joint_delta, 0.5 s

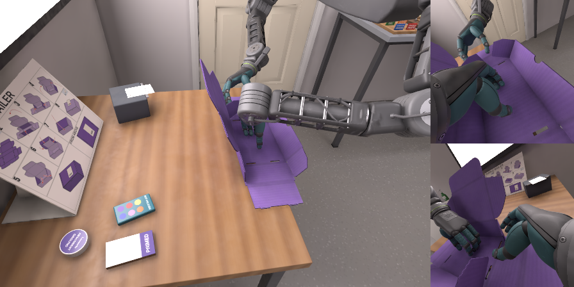R joints 13 41 -67 114 147 30 -44, 401 25 785, 17 84 -51, 99 -16 7, 53, tips 15 13 124, 21 83 125, 4 80 125, -12 81 122. L joints 24 37 -39 93 77 -90 -68, 411 182 752, -17 12 -98, 25 96 8, 52, tips 15 -13 124, 21 -80 126, 4 -79 125, -12 -81 122. Torso joints 327. Base. Camera 742 674 1275, -26 -67 -69, -94 34 2

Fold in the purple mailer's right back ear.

R563366466408546541447498t500500500i500496500m500500500r500501500 L498499492496488501504502t500500500i500500500m498495502r500500500 B500500500
